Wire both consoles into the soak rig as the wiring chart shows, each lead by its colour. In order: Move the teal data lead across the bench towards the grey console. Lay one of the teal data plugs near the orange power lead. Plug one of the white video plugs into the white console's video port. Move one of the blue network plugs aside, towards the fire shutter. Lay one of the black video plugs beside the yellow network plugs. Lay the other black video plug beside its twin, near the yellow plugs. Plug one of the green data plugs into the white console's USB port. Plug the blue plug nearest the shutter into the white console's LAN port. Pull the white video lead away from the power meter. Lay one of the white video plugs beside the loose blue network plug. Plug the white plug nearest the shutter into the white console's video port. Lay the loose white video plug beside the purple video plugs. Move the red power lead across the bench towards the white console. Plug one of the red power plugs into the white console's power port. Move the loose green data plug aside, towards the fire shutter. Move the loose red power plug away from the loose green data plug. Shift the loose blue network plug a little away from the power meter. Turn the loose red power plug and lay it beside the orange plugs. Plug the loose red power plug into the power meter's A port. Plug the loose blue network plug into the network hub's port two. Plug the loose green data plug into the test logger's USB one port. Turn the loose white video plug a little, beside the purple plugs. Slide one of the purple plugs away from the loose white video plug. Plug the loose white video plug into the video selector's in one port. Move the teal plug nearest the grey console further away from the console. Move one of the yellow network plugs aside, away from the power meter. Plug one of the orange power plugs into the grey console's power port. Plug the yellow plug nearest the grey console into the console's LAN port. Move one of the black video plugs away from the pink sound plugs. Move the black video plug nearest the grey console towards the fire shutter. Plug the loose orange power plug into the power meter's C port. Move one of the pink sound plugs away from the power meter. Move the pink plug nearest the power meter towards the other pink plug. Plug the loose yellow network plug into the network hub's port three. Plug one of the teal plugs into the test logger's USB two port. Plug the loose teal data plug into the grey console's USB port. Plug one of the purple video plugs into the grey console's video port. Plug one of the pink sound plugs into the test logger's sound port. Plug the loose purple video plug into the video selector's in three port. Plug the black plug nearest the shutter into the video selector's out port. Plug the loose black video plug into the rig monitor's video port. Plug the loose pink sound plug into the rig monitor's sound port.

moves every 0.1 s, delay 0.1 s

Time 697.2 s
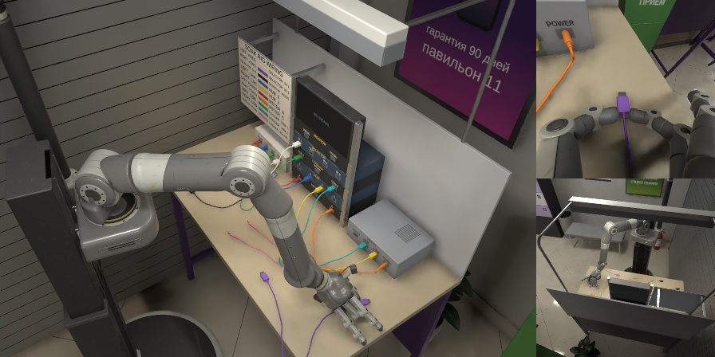C543 R570832457571570503515488402013t500478657i530607670m500514659r470622659e485691459

R497476503504500489500t500505499i500499500m500493497r500496503e495490489
R497476503504500485500t500505498i500498502m500492496r500496503
R496472504503500483500t500506498i500497502m500491496r500496503
R495467507503499484500i500496503m500490495r500495503
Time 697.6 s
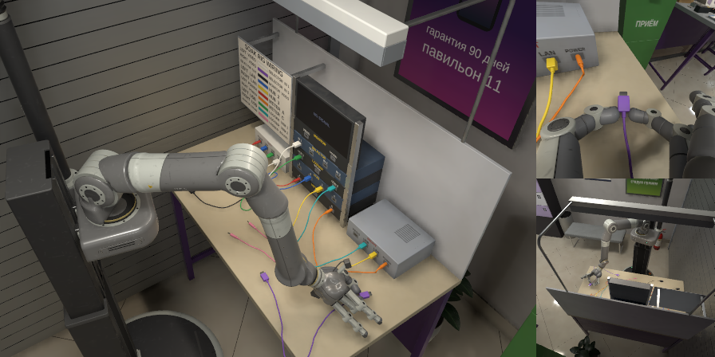C543 R569822458581558505513490401012t500479658i530608669m500514660r470615665e484687454

R492464515503496490500t500507497i500495503m500489495r500496503
R490465523502493496500i500495503m500488494r500495503
R487477534501491498500t500508496i500496502r500494504e495480506
R484491542501488499500i500496502m500487493e499491509
